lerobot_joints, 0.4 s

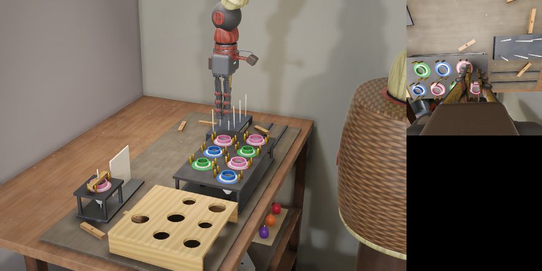R joints 10 19 42 91 1 29 -11, 549 -90 159, -1 1 -100, 0 -100 -1, 15. Torso joints 419. Base. Camera 89 1158 687, 36 -84 -41, -92 -39 0
{"j1.pos": 10.2, "j2.pos": 19.5, "j3.pos": 41.6, "j4.pos": 90.5, "j5.pos": 1.2, "j6.pos": 28.5, "j7.pos": -11.3, "grip.pos": 11, "t1.pos": 419.3, "forward.pos": 0.0, "left.pos": 0.0, "turn_left.pos": 0.0}

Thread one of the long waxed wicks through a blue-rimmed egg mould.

{"j1.pos": 17.4, "j2.pos": 25.0, "j3.pos": 38.6, "j4.pos": 83.5, "j5.pos": 0.2, "j6.pos": 32.9, "j7.pos": -17.6, "grip.pos": 11, "t1.pos": 419.3, "forward.pos": 0.0, "left.pos": -0.1, "turn_left.pos": 0.0}
